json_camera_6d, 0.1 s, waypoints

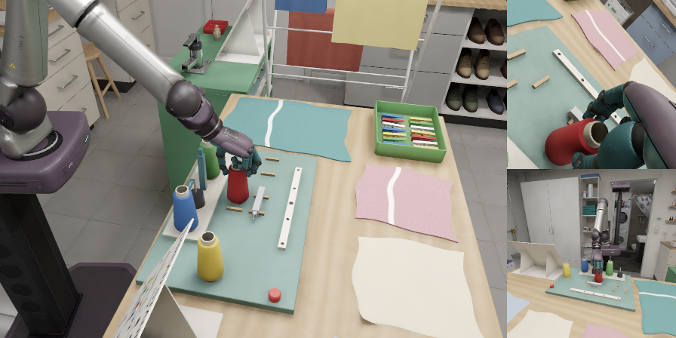R -40 2 1029, -1 78 62, 100 -3 5, 40, tips 15 19 125, 24 73 126, 6 73 126, -10 40 66, -21 39 59. Base. Camera 1637, 1 -78 -62
{"arm": {"position": [-0.040, 0.002, 1.029], "rotation": [-0.058, -0.623, 0.780, 0.998, -0.029, 0.051], "gripper": 0.040, "thumb": [0.015, 0.019, 0.125], "index": [0.024, 0.073, 0.126], "middle": [0.006, 0.073, 0.126], "ring": [-0.010, 0.040, 0.066], "little": [-0.021, 0.039, 0.059]}, "base": [0.000, 0.000, 0.000]}

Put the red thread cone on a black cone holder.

{"arm": {"position": [-0.039, 0.002, 1.028], "rotation": [-0.058, -0.622, 0.781, 0.998, -0.031, 0.049], "gripper": 0.023, "thumb": [0.016, 0.034, 0.121], "index": [0.023, 0.067, 0.124], "middle": [0.006, 0.067, 0.123], "ring": [-0.010, 0.040, 0.063], "little": [-0.021, 0.039, 0.056]}, "base": [0.000, 0.000, 0.000]}
